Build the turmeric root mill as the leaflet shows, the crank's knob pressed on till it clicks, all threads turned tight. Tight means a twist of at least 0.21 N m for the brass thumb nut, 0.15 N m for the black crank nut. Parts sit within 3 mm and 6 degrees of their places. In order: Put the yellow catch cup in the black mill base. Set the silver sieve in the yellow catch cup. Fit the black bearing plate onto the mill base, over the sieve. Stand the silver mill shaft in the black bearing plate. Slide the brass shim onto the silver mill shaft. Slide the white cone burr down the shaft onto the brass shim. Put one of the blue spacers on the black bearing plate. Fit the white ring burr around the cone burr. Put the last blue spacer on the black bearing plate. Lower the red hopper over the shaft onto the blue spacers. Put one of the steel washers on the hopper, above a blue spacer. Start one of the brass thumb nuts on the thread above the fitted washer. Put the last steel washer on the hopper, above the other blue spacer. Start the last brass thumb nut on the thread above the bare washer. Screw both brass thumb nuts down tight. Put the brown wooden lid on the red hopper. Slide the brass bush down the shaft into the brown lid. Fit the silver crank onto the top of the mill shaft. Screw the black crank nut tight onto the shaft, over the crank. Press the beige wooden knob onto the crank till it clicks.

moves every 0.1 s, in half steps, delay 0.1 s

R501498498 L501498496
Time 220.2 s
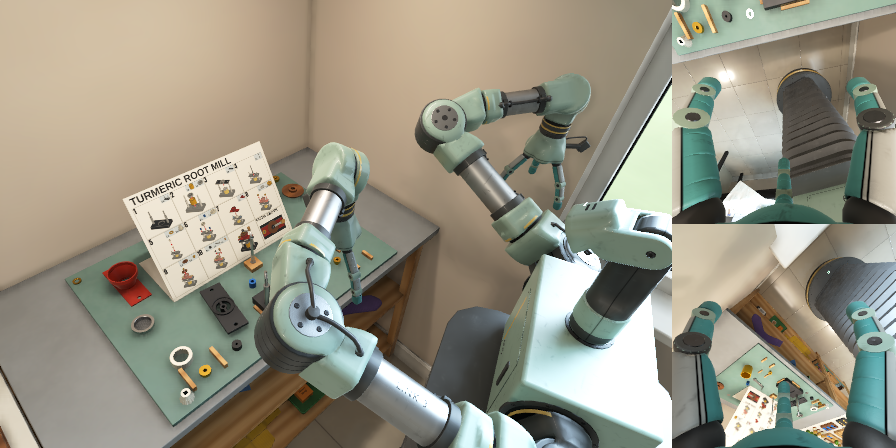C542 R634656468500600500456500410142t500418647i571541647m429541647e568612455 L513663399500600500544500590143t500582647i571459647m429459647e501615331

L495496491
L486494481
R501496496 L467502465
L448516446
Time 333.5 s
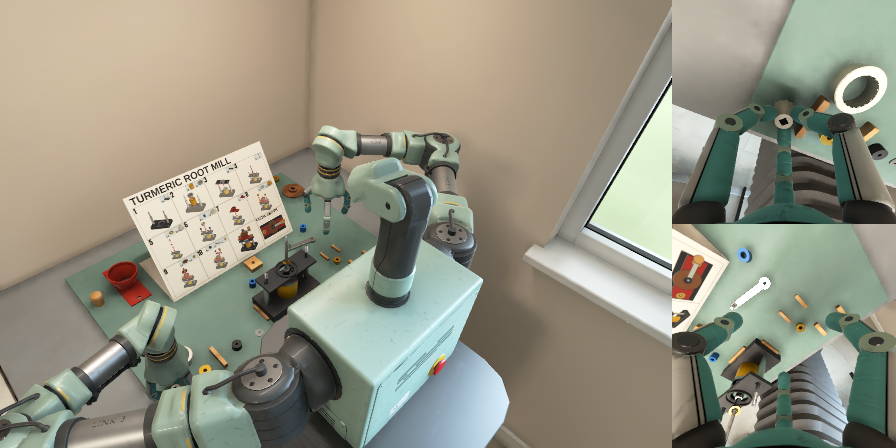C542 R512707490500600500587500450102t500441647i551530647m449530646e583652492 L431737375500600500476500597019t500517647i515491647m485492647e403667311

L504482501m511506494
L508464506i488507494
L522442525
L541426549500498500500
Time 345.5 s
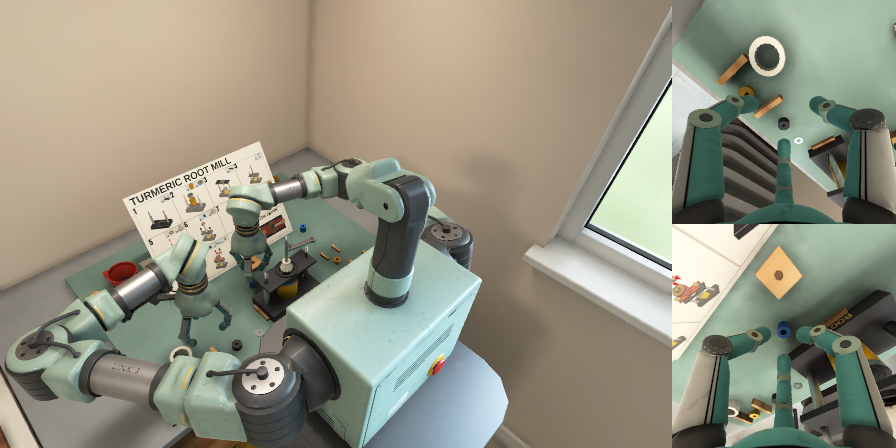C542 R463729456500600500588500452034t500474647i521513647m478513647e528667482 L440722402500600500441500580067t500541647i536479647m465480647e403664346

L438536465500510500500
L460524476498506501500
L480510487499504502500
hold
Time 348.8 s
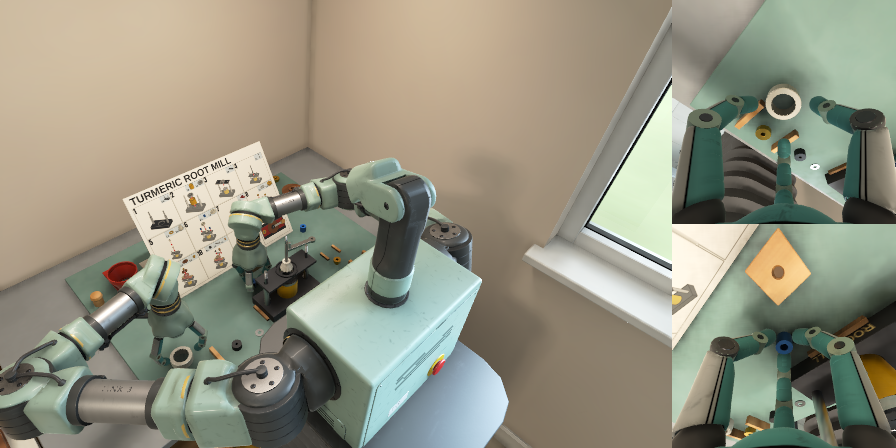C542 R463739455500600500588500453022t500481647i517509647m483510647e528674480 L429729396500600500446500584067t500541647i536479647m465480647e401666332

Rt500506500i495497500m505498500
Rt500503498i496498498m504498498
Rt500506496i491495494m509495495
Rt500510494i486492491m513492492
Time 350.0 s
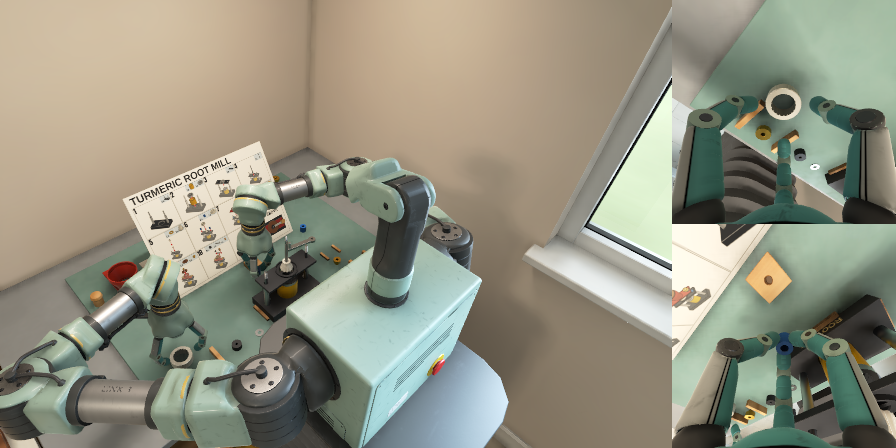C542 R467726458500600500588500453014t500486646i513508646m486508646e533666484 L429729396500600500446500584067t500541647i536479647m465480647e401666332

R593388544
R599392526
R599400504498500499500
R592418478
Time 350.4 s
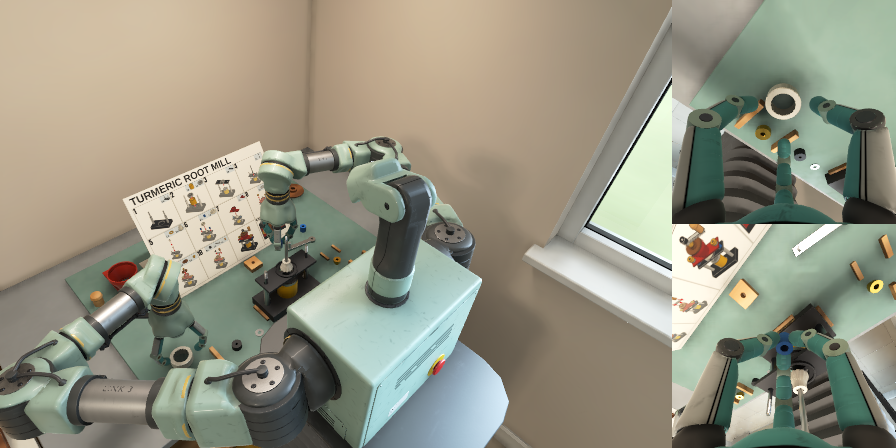C542 R483708467499600500588501453014t500486646i513508646m486508646e549654491 L429729396500600500446500584067t500541647i536479647m465480647e401666332

R576442460
R555466460
R536484467
R520494482
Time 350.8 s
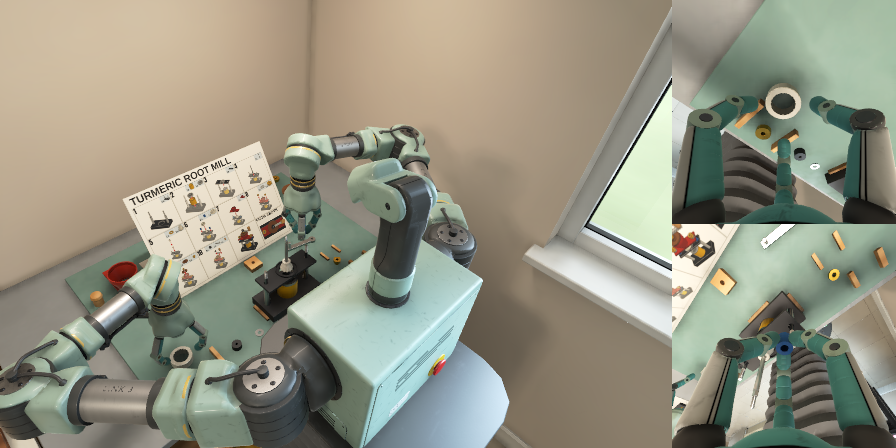C542 R497696462500600500588500453014t500486646i513508646m486508646e559648493 L429729396500600500446500584067t500541647i536479647m465480647e401666332

hold
hold
hold
hold
hold
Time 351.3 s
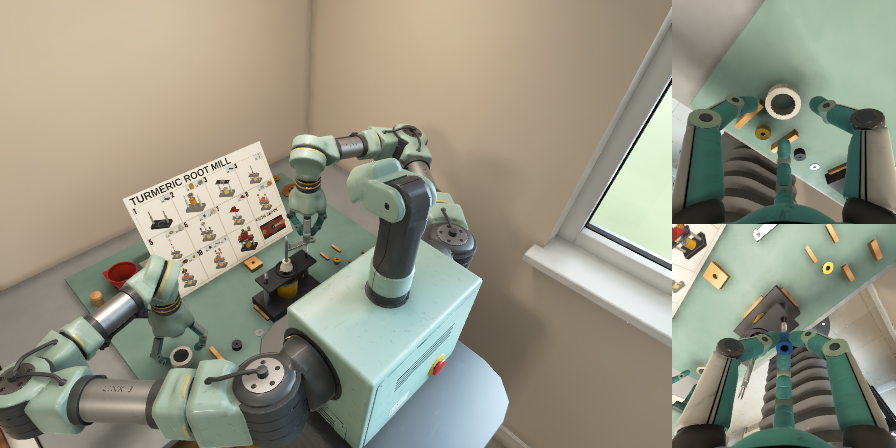C542 R499695460500600499588500453014t500486646i513508646m486508646e561648493 L429729396500600500446500584067t500541647i536479647m465480647e401666332

R501498498
hold
hold
hold
R501498498
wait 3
R501508498
R499520498502500501500
R499528498
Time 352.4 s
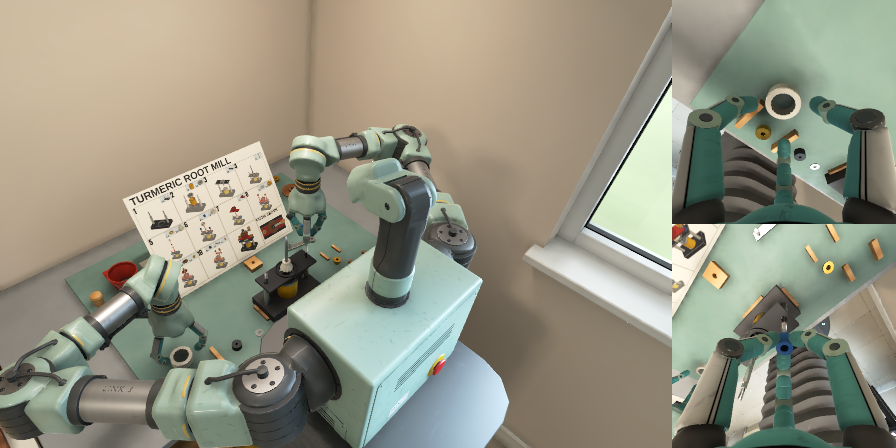C542 R499696460500600499588500453014t500486646i513508646m486508646e560648493 L429729396500600500446500584067t500541647i536479647m465480647e401666332

R499526498
R501520498
R501516498
R502510499
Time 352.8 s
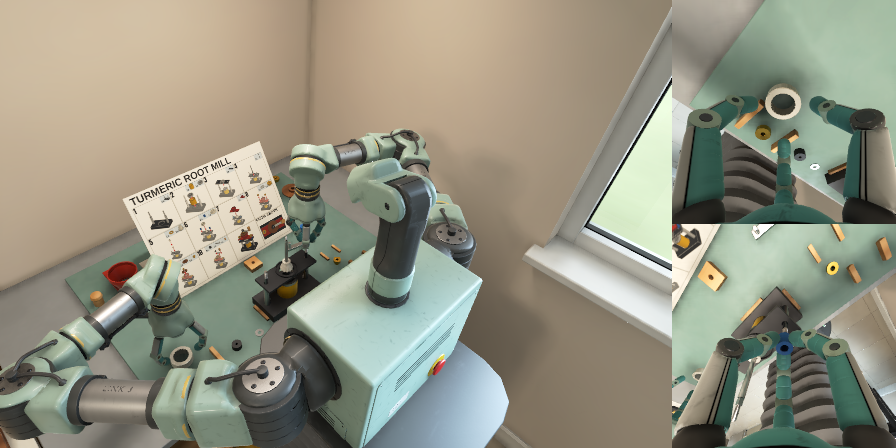C542 R499701460500600500588500453014t500486646i513508646m486508646e560651493 L429729396500600500446500584067t500541647i536479647m465480647e401666332

hold
hold
R501498498
hold
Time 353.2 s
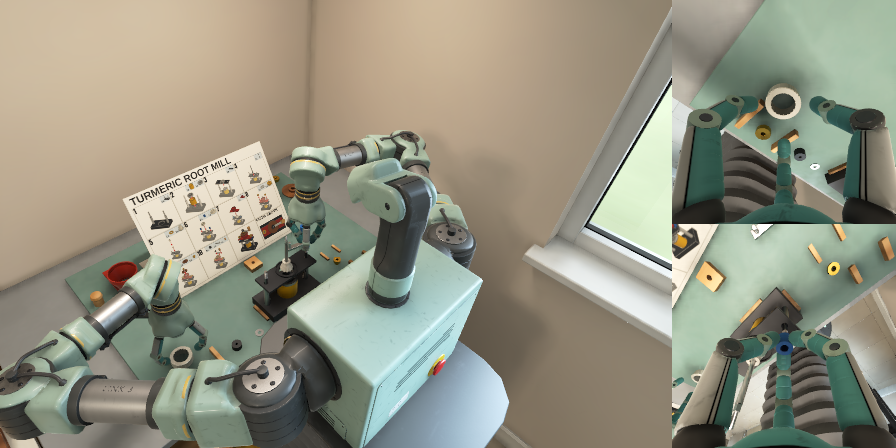C542 R499702460500600500588500453014t500486646i513508646m486508646e560652493 L429729396500600500446500584067t500541647i536479647m465480647e401666332

R501500498 L499500498
R501510498 L499506498
R501522498i487491492m514493492 L499516498
R502538499 L499528498502500499500
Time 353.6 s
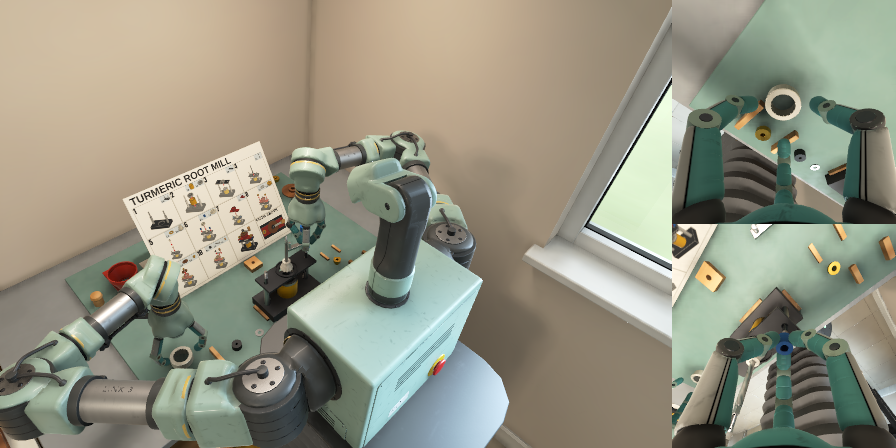C542 R499703460500600500588500453014t500486646i513508646m486508646e560652493 L429730396500600500447500584067t500541647i536479647m465480647e401666332

R502544499 L498536499
R502540499 L498534499
R501528498 L499528498
L501518498
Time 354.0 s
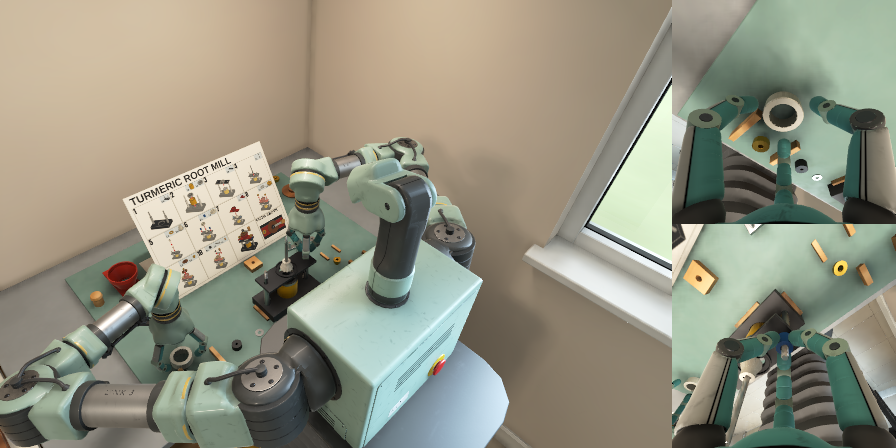C542 R499711460500600500588500453014t500486646i513507646m486508646e561657493 L428736396500600500446500584067t500541647i536479647m465480647e402669331

R502504499 L501512498
hold
L502500499
L502498499
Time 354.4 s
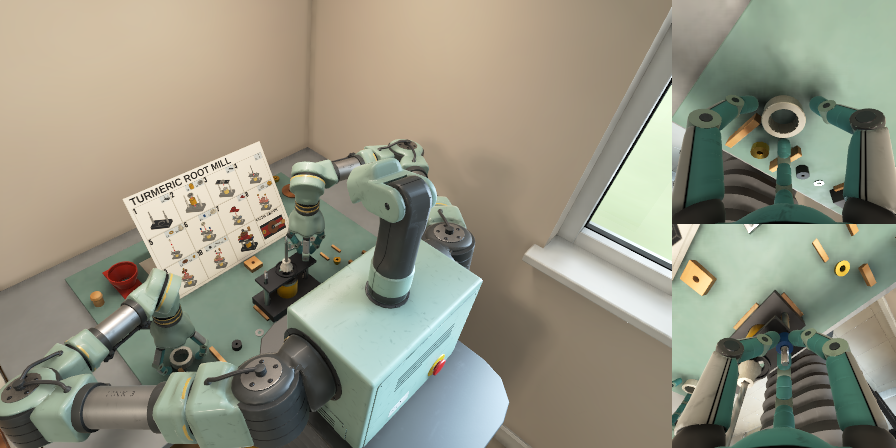C542 R499712460500600500588500453014t500486646i513507646m486508646e561658493 L428738396500600501447500584067t500541647i536479647m465480647e402671331

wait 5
L499498498
hold
hold
Rt500505498i493496497m507496497 Lt500495500i495503500m504502500
Rt500501500i499500500m501500500
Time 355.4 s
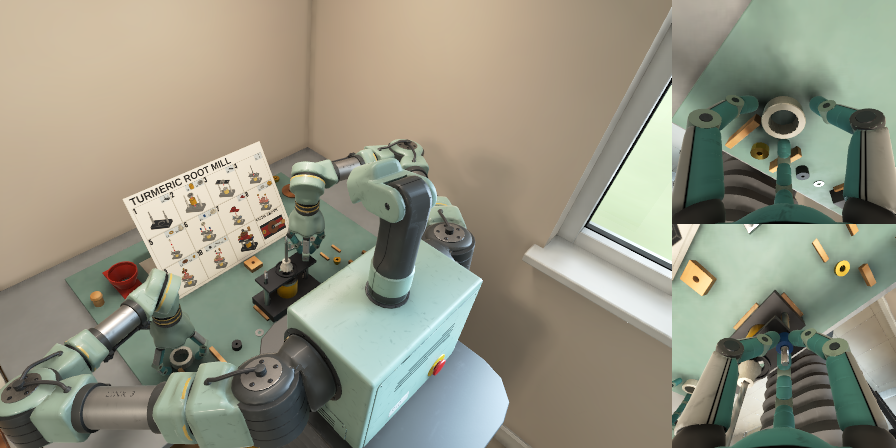C542 R499712460500600500588500453014t500486646i513507646m486508646e561658493 L428738396500600501447500585066t500541647i536479647m465480647e402671331

Rt500498500i501501500m499501500 Lt500495500i495503500m504502500
Rt500497500i502501500m498501500 Lt500495500i495503500m504503500
Rt500496499i503501499m497502499 Lt500495500i495503500m504503500
Rt500492500i507504500m493504500 Lt500495500i495503500m504503500
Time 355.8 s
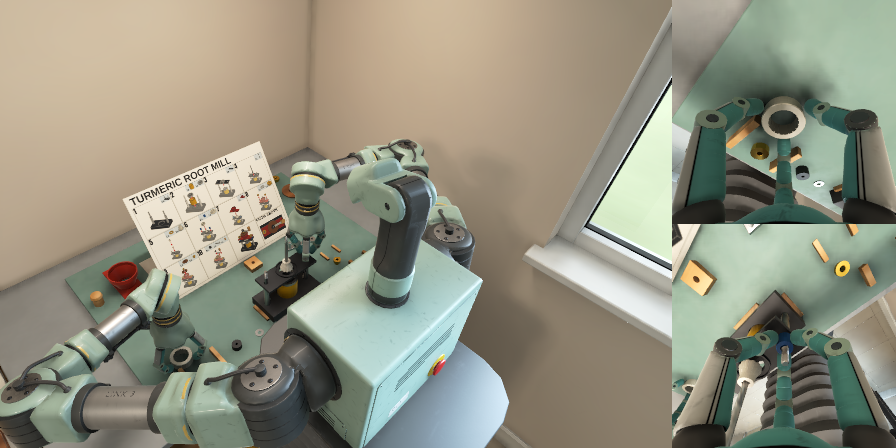C542 R499712460500600500588501453019t500483646i515509647m484510646e561658493 L428738396500600501447500584053t500534647i530483647m470483647e402671331

R501498498t500493500 Lt500495500i495503500m500499500
Rt500495500i505503500m496502500 Lt500499499i497501499m502501499
Rm499500500 Lt500494498i491505497m509505497
Rt500499500 Lt500489496i486509494m516509495
Lt500486495i482510492m519510493
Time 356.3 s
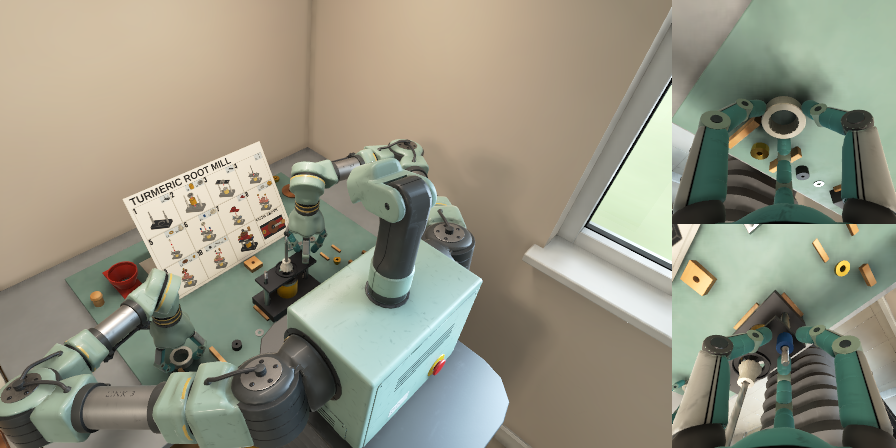C542 R499712460500600500588500453034t500476646i522512647m478513646e561658493 L428738396500600501446500584048t500531647i527484647m471483647e402671331

Lm517510493
R502490499 L504488499
R502476499 L504474499
R501454504 L510450506
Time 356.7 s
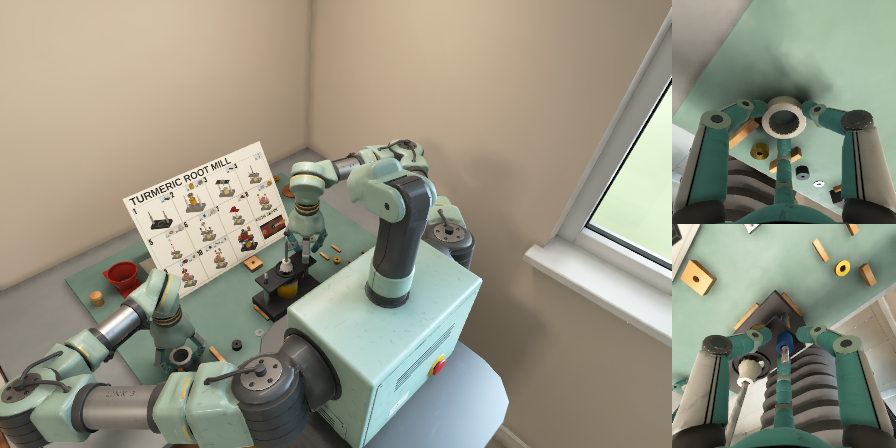C542 R499712460500600500588500453034t500475646i522512646m478513646e561658493 L428738396500600500447500584046t500530646i526485646m472484646e402671331

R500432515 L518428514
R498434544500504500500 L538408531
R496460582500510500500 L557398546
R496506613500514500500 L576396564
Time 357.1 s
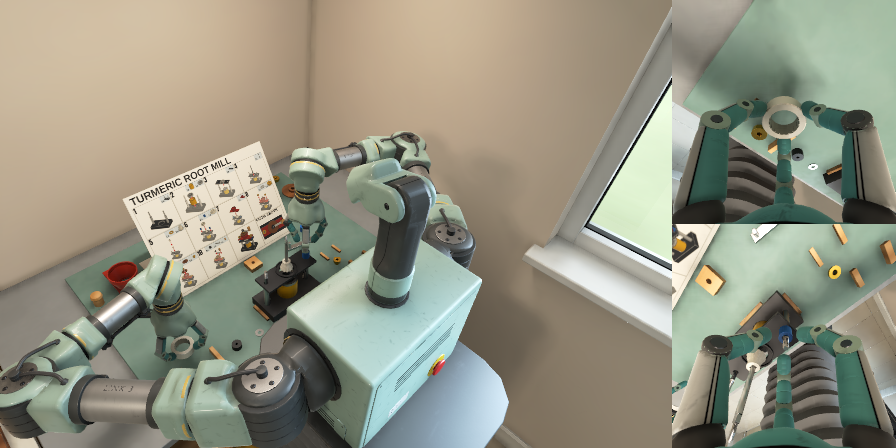C542 R499703462500600501588501452034t500475646i522512646m478512646e562652493 L430728398500600501446499584046t500530646i526485646m472484646e401666334

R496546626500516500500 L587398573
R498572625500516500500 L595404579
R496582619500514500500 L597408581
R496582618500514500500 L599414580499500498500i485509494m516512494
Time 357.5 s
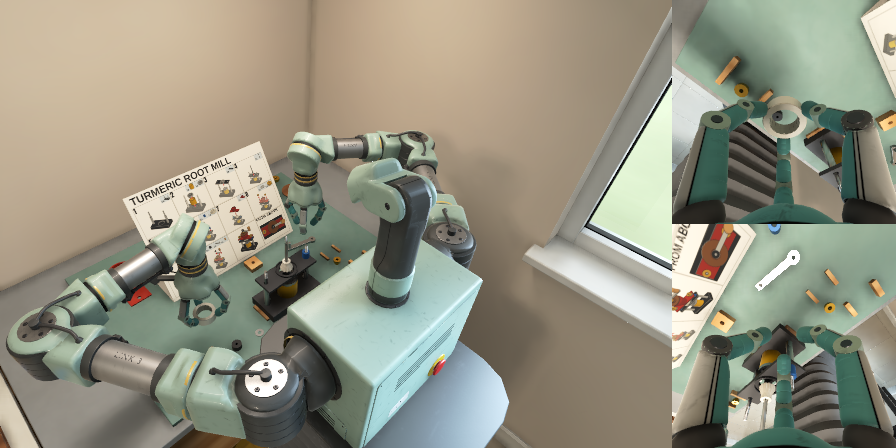C542 R497708483500600500583500445034t500475646i522512646m478512646e567653493 L444710411500600501447499585046t500531646i525485646m472483646e404656353

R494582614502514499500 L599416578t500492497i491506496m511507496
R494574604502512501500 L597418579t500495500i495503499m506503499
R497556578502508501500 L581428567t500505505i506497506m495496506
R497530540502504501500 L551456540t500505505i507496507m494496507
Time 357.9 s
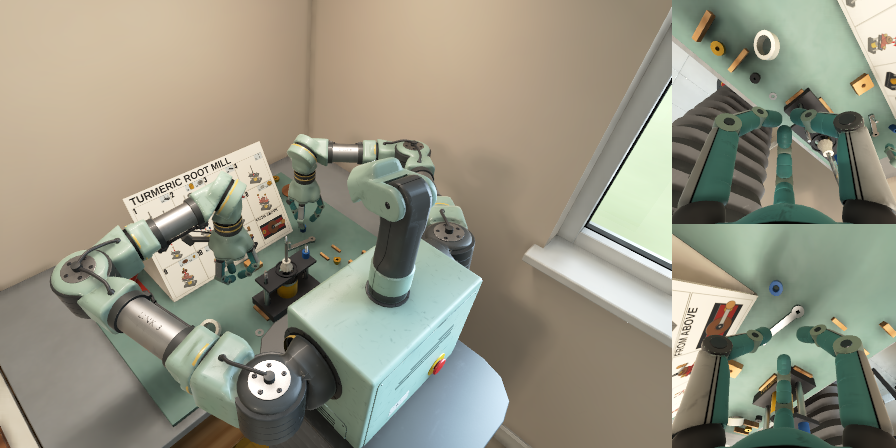C542 R496722504500600499578499438034t500475646i522512646m478512646e566660493 L461695426500600500447500585010t500516642i509495640m490494640e414647375

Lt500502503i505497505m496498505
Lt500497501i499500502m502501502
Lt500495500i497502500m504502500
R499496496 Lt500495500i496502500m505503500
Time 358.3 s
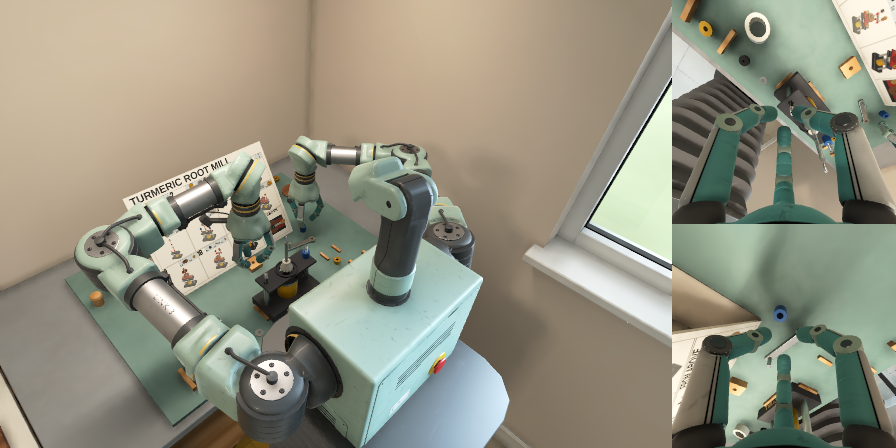C542 R496727509500600500577500436034t500475646i522512646m478512646e564662493 L468690431500600500446500584020t500519646i515491646m485491647e419642381

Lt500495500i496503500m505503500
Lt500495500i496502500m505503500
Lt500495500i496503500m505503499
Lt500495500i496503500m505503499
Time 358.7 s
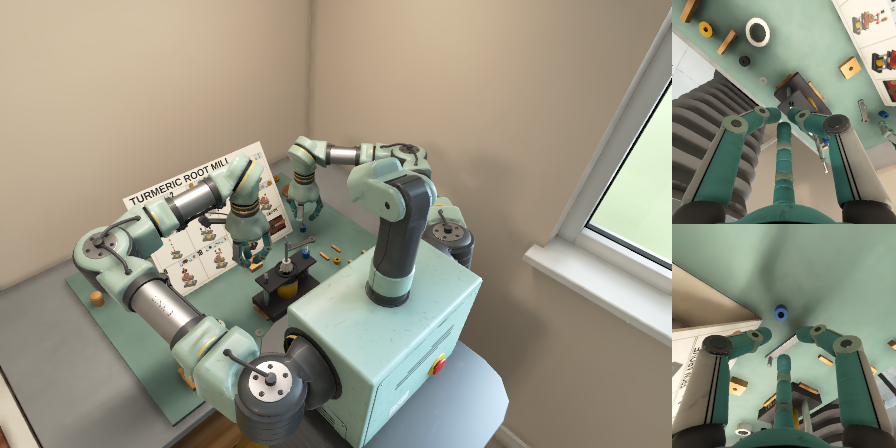C542 R496727509500600500577500436034t500475646i522512646m478512646e564662492 L468690431501600500447500584008t500513646i510494647m490495647e419643381

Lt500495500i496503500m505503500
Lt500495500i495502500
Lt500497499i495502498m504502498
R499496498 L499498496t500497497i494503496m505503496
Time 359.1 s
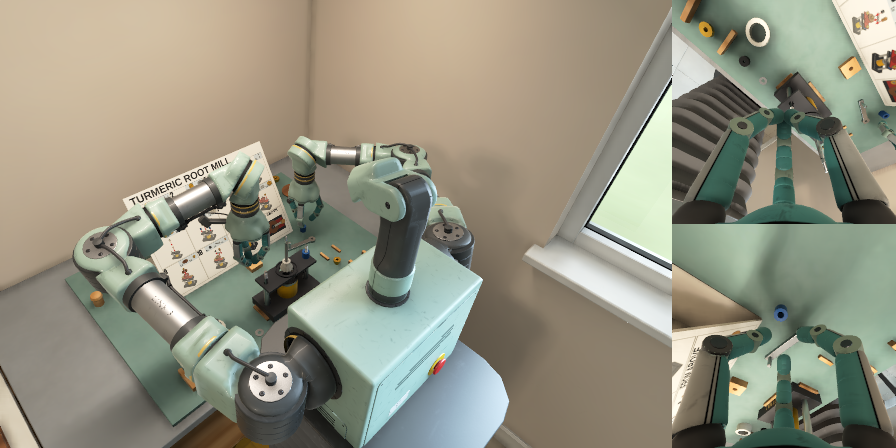C542 R496726509500600500577500436034t500475646i522512646m478512646e564662492 L468690431501600500447500584000t500508648i507496648m494496648e419643381

R501492502 L492504492t500507500i504498499m496498499
R498492509 L481514485t500522500i519489500m481489500
R499502517500502500500 L468538476t500527500i528484500m472483500
R496516522500504500500 L456562469t500525500i524486500m475485500
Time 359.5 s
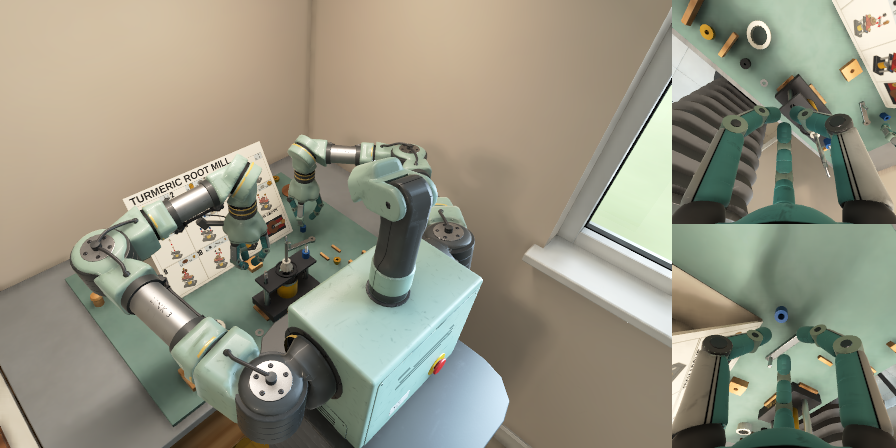C542 R496726511500600500577500436034t500475646i522512646m478512646e564661493 L466692430500600500447500584023t500522647i516491647m484491647e418643380

R497524519 L444590462t500514499m485491499
R498520515502502499500 L436606458
L433616454
L438614455
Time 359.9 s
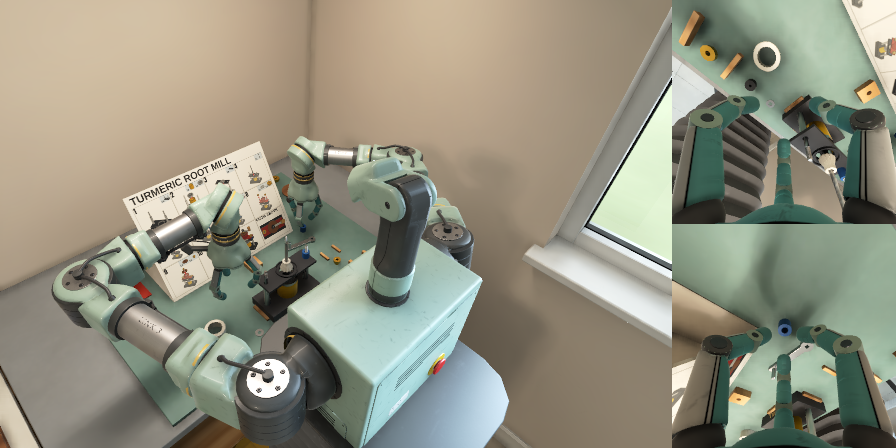C542 R495730514500600500576500435034t500475646i522512646m478512646e562663492 L456708424501600500447500585066t500541646i535480647m465480647e412653371

L445602459501502502500
L453582467
L466558476
L477538484
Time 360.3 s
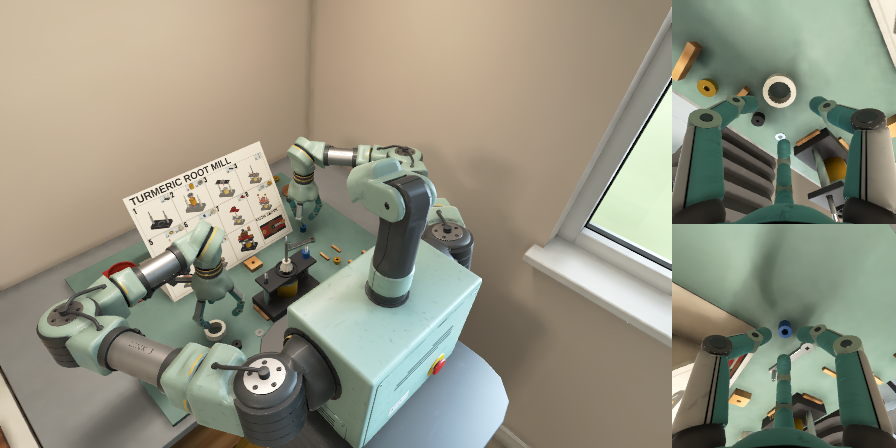C542 R495730514500600500576500435034t500475646i522512646m478512646e562663492 L446725417500600500447500585066t500541646i536480647m464479646e407664360

L490520493
hold
hold
L501496498
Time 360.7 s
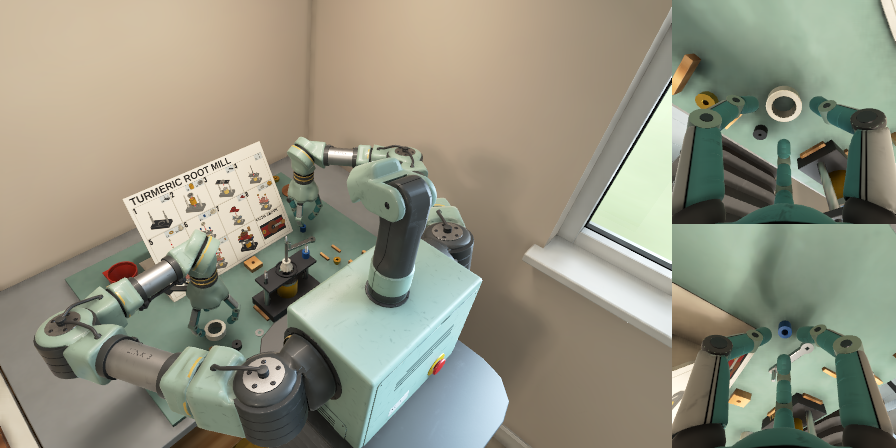C542 R495730515500600500576500435034t500475646i522512646m478512646e562663492 L444730416500600500447500585066t500541646i536480647m464479646e407667356

hold
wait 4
L499510498
L499524498498500501500
L501538498
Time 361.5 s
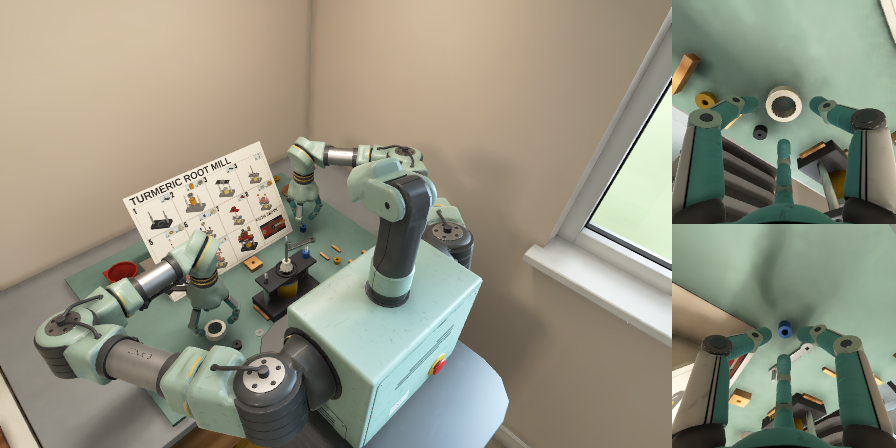C542 R495730514500600500576500435034t500475646i522512646m478512646e562663492 L444730416500600500447500585066t500541646i536480647m464479646e407667356

L501540498
L501534498
L499522498
L499510498
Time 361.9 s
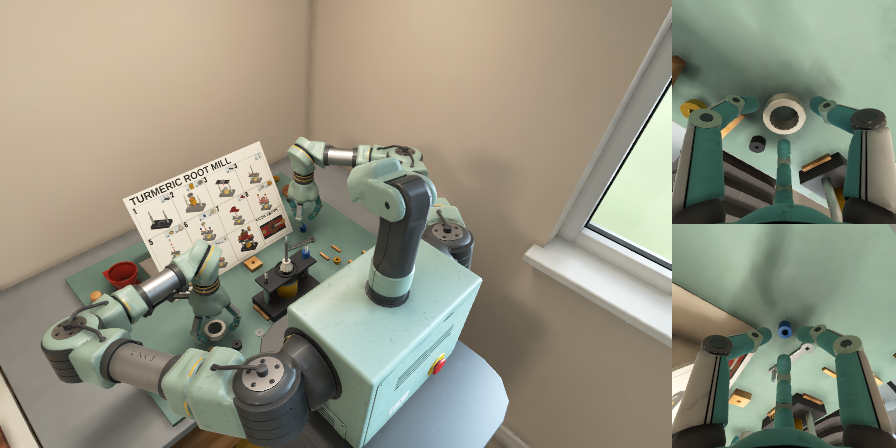C542 R495730515500600500576500435034t500475646i522512646m478512646e562663492 L444737416500600499447501585066t500541646i536480647m464479646e407671357

hold
hold
hold
Lt500496500i496502499m503502500
Li495502499m504502500
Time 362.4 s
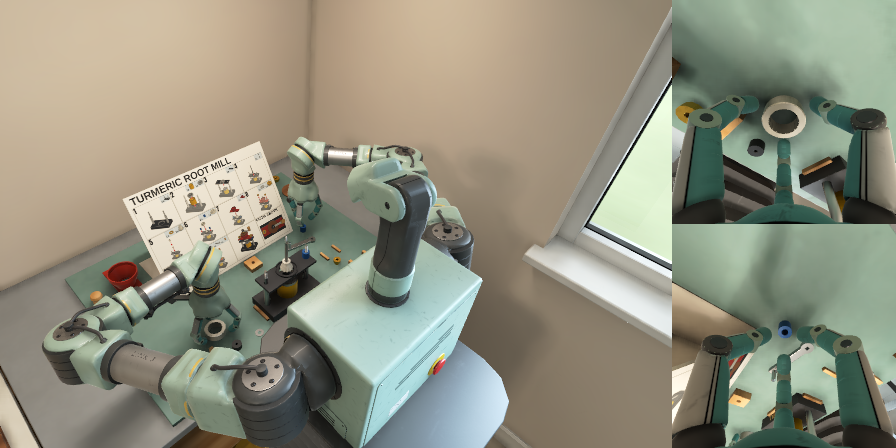C542 R495730514500600500576500435034t500475646i522512646m478512646e562663492 L444738416500600499447500585066t500541646i535480647m464479646e408672357

Lt500495500i495502500m504502500
R499496496 Lt500496500i496502500m504502500
Lt500496500i496502500m504503500
Lt500496500i496503500m504503500
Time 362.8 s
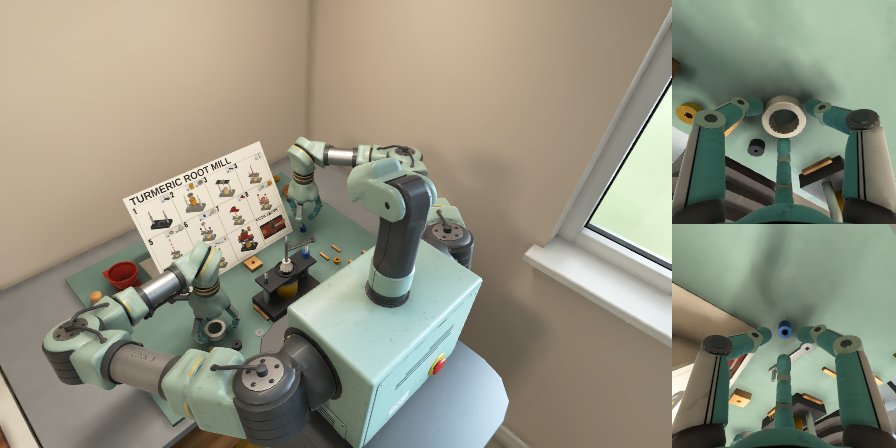C542 R495730514500600500576500435034t500475646i522512646m478512646e562663492 L444738416500600499447500585055t500535646i530482646m469482646e408672357

R501496498 Lt500496500i496502500m504502500
Lt500496500i496502500m501500500
Lt500498499i497502499m503502499
Lt500494498i491506497m510506497
L501498498t500489496i485509494m516510494
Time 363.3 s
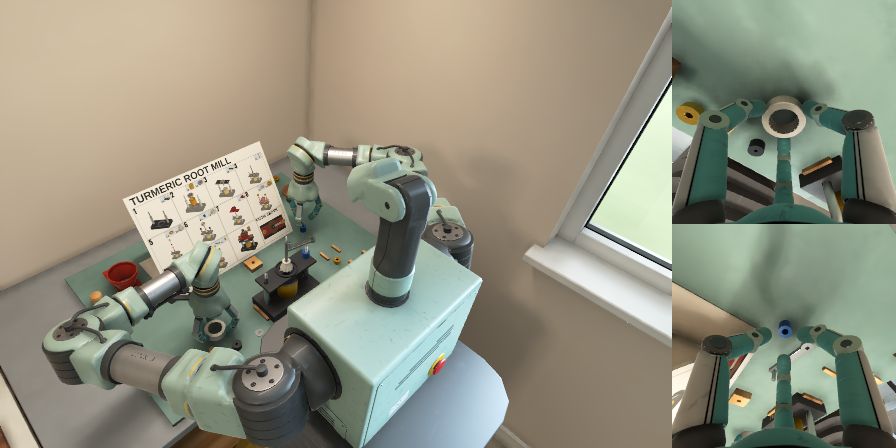C542 R495730514500600500576500435034t500475646i522512646m478512646e562663492 L444738416500600499447500585049t500532646i527484647m471483647e408672357

Lt500487496i484509493m517510493
L501494498
L501482498m516509494
L502464499
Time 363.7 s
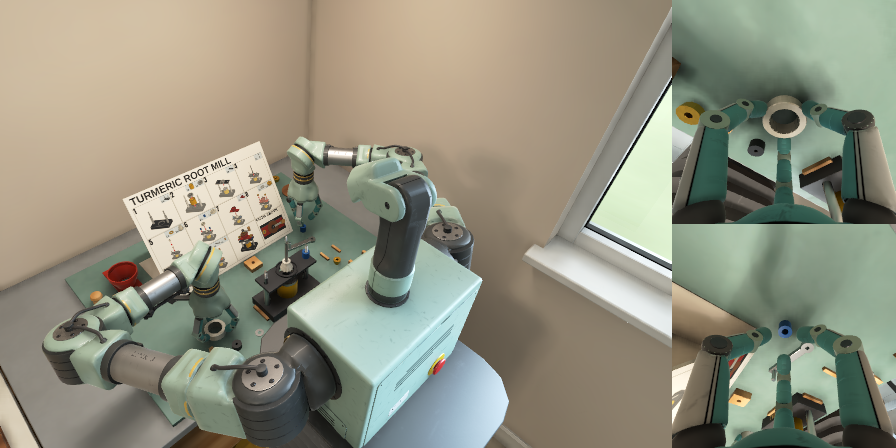C542 R495730514500600500576500435034t500475646i522512646m478512646e562663492 L444738416500600499447500585046t500531646i526485646m473484646e408672357

L507438502
L515416508
L530392519
L546380531e516436556
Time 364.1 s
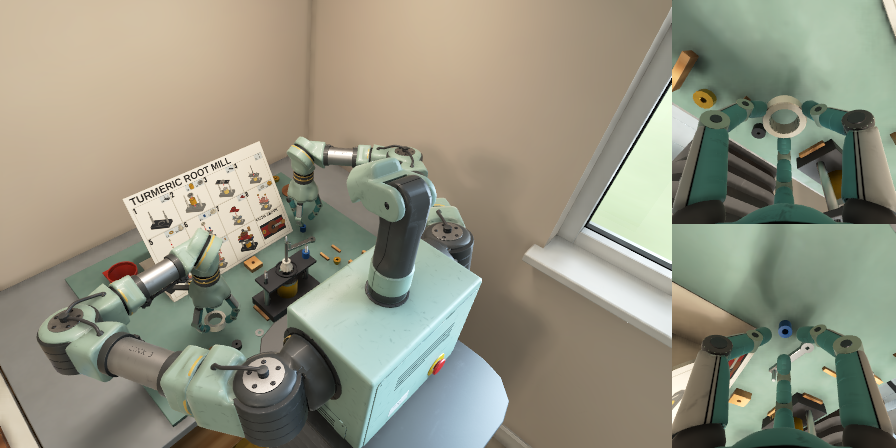C542 R495730514500600500576500435034t500475646i522512646m478512646e562663492 L446727417500600500447500585046t500531646i526485646m473484646e407667358

L561374541
L572378548
L577382553
L582388556
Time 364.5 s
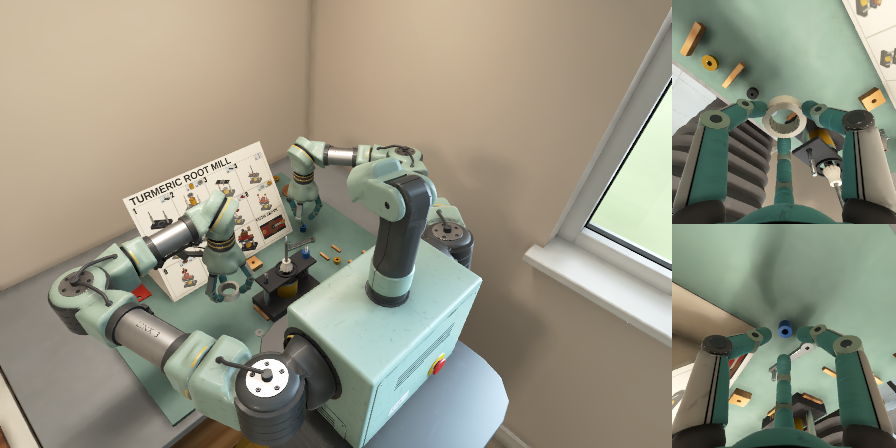C542 R495730514500600500576500435034t500475646i522512646m478512646e562663492 L456706425500600500447500585046t500531646i526485646m473484646e411655369

L585392559
L590396560501500498500
L590400560
L589410558
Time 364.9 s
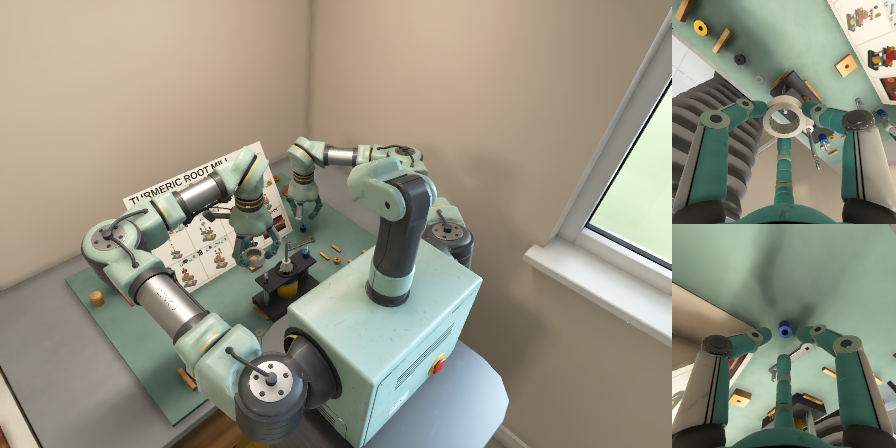C542 R495730515500600500576500435034t500475646i522512646m478512646e562663492 L471688436500600499447500585046t500531646i526485646m473484646e422641384

L582428556
L572452548
L548484532
L527508515e525514522
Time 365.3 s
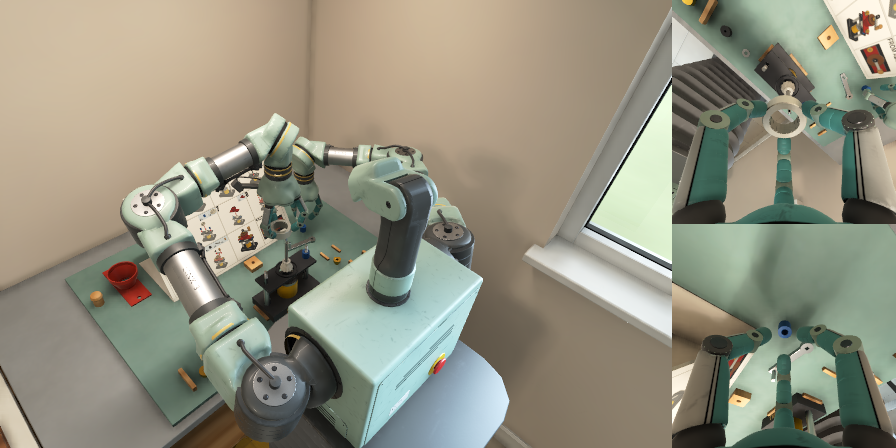C542 R495730515500600500576500435034t500475646i522512646m478512646e562663492 L485676446500600499447501585046t500531646i526485646m473484646e436631396

L509516502e507520510
Le502516506
L499500496
hold
